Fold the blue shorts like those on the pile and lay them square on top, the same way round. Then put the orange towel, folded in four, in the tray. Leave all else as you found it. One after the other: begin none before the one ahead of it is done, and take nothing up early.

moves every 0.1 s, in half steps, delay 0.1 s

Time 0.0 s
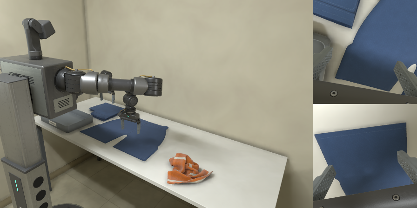C521 R461677578500600500413500549110e495586533 L404665678500600500587500451110e347634632

hold
B502500497
B506500488
B512500476
R502502500 L504502500 B519499463
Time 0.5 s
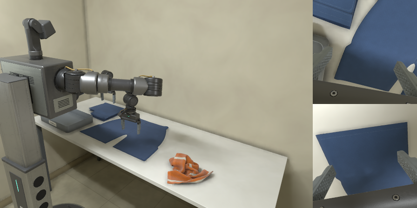C521 R462676577500600500414500550110e495586532 L407664678500600500586500450110e348634632

L506502500 B524499452
R504502498 B530498442
L504500498 B534498435
B537498428
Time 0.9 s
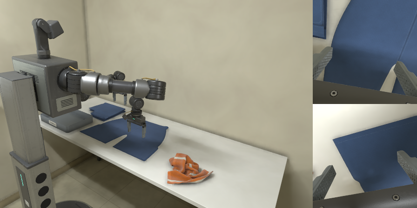C521 R474677564500600500424500565110e499586514 L438665674500600500576500436110e373634639

B539497424
R500500498 B541497419
B541497420
B541497421
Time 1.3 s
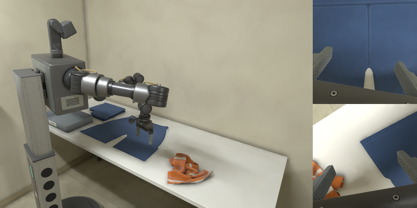C521 R486677548500600500438500578110e500586497 L472665663500600500562500422110e397634642

B540497423
B537497428
B533498436
B528498446
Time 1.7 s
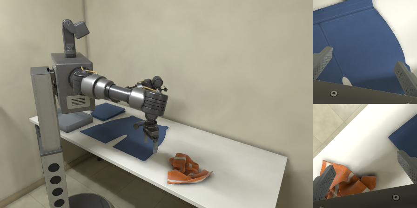C521 R494677528500600500457500590110e497586474 L507665643500600500543500410110e429634639

R498498502 B524498454
L496498502 B518499465
B512499478
L498500504 B505499490
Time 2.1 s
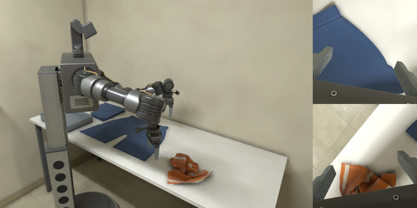C521 R498677517500600500468500595110e492587461 L523665629500600500532500405110e448634633

R498498504 L496498506
hold
hold
hold
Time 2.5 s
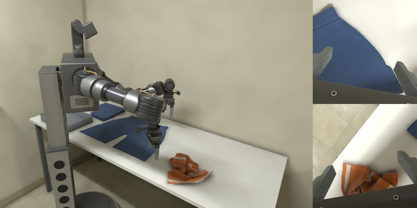C521 R497677516500600500469500595110e492587460 L524664628500600500531500405110e451634633

hold
R500500500
hold
hold
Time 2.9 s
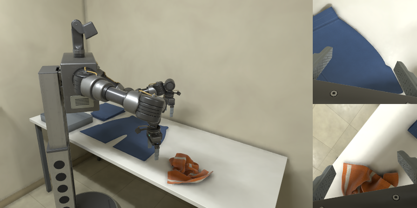C521 R498677516500600500469500595110e492587460 L524665628500600500531500405110e451634633

hold
hold
R500500504500494500500 L500502502500498500500 B500500500
R498500508500488500497e508490510 L500502506500494500497
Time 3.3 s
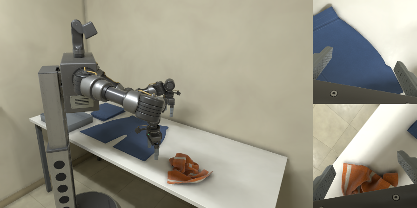C521 R497677516500600500469500595110e492587460 L524665628500600500531500405110e451634633

R496500512500482500500e511480514 L498504512500490500500
R493500516500476500500e513480519 L497504514500488500495
R493500520500470500495e515486525 L497506516500486500500
R493500522500466500495e513498523 L497506516500484500500
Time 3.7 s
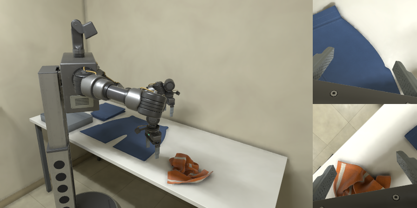C521 R497677519500600500455500590105e494584463 L524665630500600500538500407105e450635634

R493502520500464500500e511504522 L497508518500482500500
R493502520500466500500 L497508518500482500495
R493504520500466500500 L495510516500484500500
R493504522500466500496 L497508516500484500500
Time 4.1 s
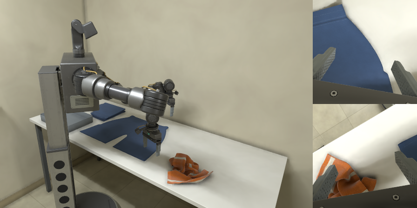C521 R495677523500600500432500574102e497584468 L523667634500600500550500413100e449636636

R493504522500466500500 L497510516500484500500
R493504520500466500497 L499510516500484500495
R493504520500466500500 L497510516500482500500
R493504520500466500500 L497510516500482500500
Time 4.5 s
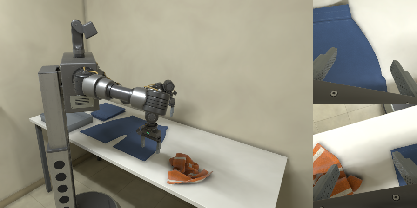C521 R494678527500600500418500557095e499585472 L523669637500600500559500419095e449637638

R493506520500466500500 L497512516500484500500
R493506520500466500496 L497512516500484500496
R495506520500466500500e509502520 L497512516500482500500
R495506518500466500497e509498522 L497512514500482500497
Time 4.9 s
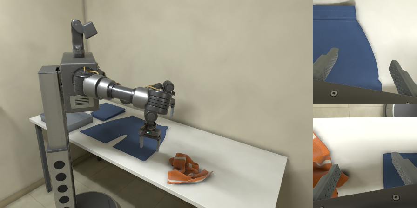C521 R493679531500600500407500536091e501586476 L523672640500600500568500427091e448637639

R493506518500466500500 L497512514500484500500
R493508518500466500500 L497512514500484500500
R493508518500466500500 L497512514500484500500
R495508518500466500495 L497514514500484500495
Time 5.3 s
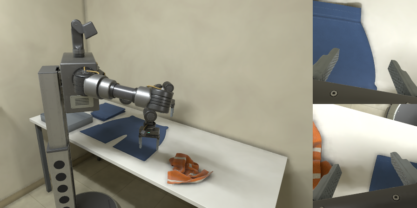C521 R492681535500600500400500509088e503587482 L522675643500600500578500437088e447638641

R493506518500466500500 L497514514500484500500
R493506518500466500500 L497514514502484500500
R493508516500466500500 L497514514502482500500
R495508516500466500496 L497514514500482500496
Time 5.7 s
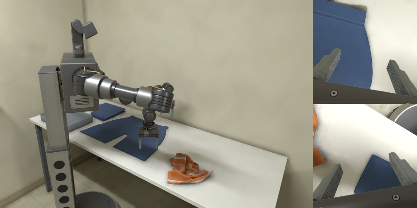C521 R490683539500600500401500484083e504588486 L522678646500600500585501447083e447639642

R495508516500466500500 L499514514500484500500
R495508516500466500497 L500514512500484500497
R495510516502466500500e503502520 L498514512500484498500
R495510516502466500500 L498516512500482500500
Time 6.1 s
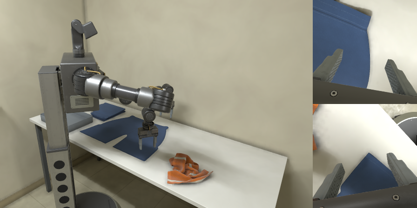C521 R490685542500600500408500460076e505590490 L522681649500600500590500457076e446639643

R495508516500466500500 L498516512500484500500
R493510516500466500496 L500514512500484500496
R493512516500466500500 L498518512500484500500
R495514514500466500500 L498518512500484500500
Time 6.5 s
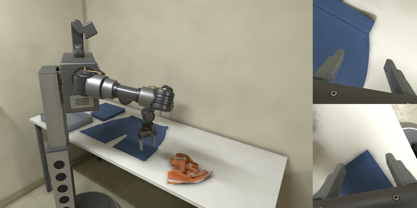C521 R489687545500600500421500439072e506591494 L521684651500600500595500468072e446640644

R495514514500466500500 L498518512500484500500
R495514514500466500496 L498518512500484500496
R493514516500466500500 L498520512500484500500
R495516516500466500500 L500520512500486498500
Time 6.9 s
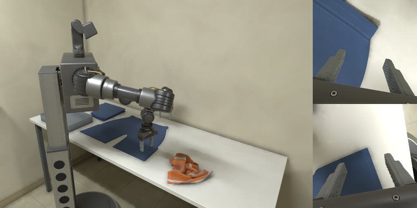C521 R488690548500600500435500424068e506593497 L521687653499600500598501478068e446640644

R495518514500466500500 L500520512500484500500
R495518514500466500496 L498522512500484500496
R495518514500466500500 L500520510500484500500
R496520512500466500500e501508518 L498522510500484500500
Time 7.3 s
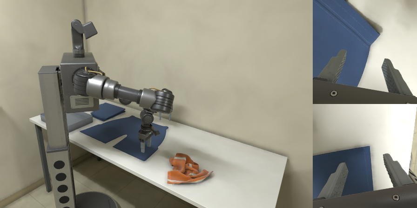C521 R487694551500600500459500409064e506596502 L521693656500600500600500491064e446640644

R496520512502466500500e499508518 L500522510502484500500
R496520512500466500496 L498524510502486500496
R496520512500466500500 L498522508500486500500
R496522512500466500500 L498524508500484500500
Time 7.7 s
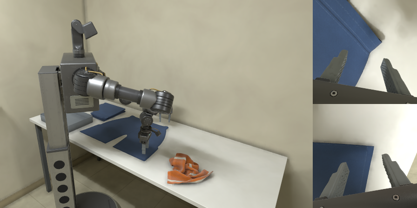C521 R486698554500600500479500402060e507597504 L521697658500600500600500500060e446640644

R496522512500466498500 L500524510500484500500
R496522512500466500496 L500524510500484498496
R498520512502470500500 L498522510500486498500
R498518510502472500500 L498522508500486500500
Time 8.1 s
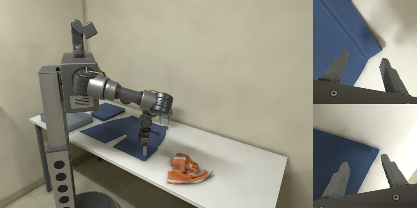C521 R485703556500600500506500400056e506601509 L520702660500600500599500513056e447639644

R498516508500478500500 L500516506500490500500
R498512506500484500500 L500512502500492500500
R498506502500492500500
L500502502
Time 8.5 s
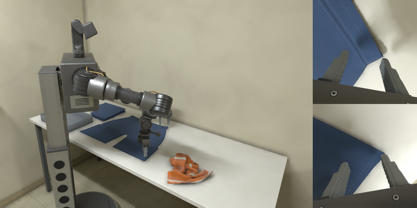C521 R485705558500600500518500402056e506603510 L520705661500600500598500518056e447638643

hold
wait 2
R500502502 L498502500
R500506502 L496506500
R498510502 L496510500
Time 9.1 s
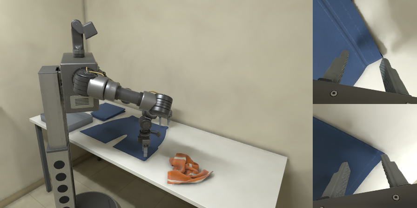C521 R485705558500600500518500402056e506603510 L520705661500600500598500519056e447638643

R498510502 L496510500
R500510504 L496510498
R500510502 L498510498
R500512502 L498512500
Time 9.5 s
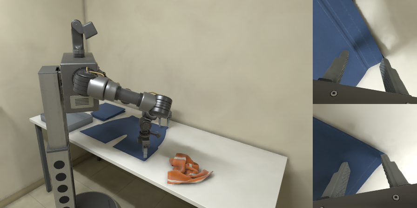C521 R485708558500600500518500402056e505605511 L519708661500600500598500519056e447639643

R500512500 L498512500
R500510500 L498512500
R500510500 L500510500
R500510500 L500510500
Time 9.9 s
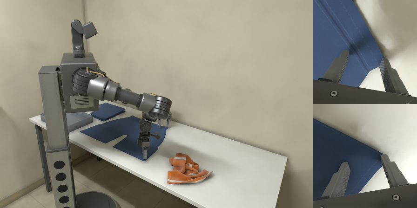C521 R485710558500600500518500402056e505607511 L519710661500600500598500519056e447639643

R498512500 L500510500
R500510500 L500510500
R500510500 L500510500
R500510500 L500512500
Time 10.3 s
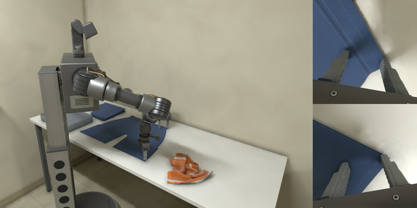C521 R485712558500600500518500402056e504608511 L519712661500600500598500519056e448638643

R498512500 L500510500500500500497
R500510500500500500497 L500508500500500500496
R500498500500500500509 L500500500500500500509
L500500500500500500490
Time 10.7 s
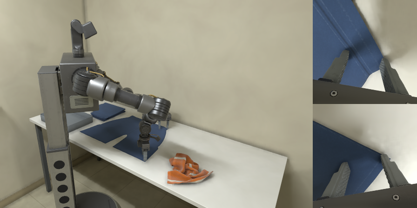C521 R485713558500600500518500402054e504609511 L519713661500600500598500519053e448637643

L500502500500500500505
hold
L498500500500500500508
L500500500500500500497
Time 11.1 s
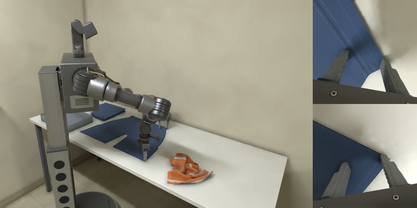C521 R485713558500600500518500402055e504609511 L519713661500600500598500518057e448638643

R500502500
hold
R500504500
hold
R500504500
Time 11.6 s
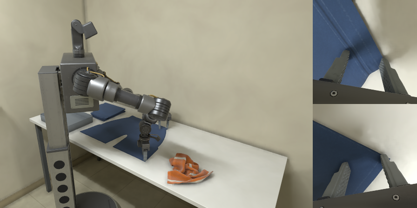C521 R485713558500600500518500402055e504609511 L519713661500600500598500518054e448638643

L500502500
R500504500500498500494
R498504502
R498504504500500500492
R498506506
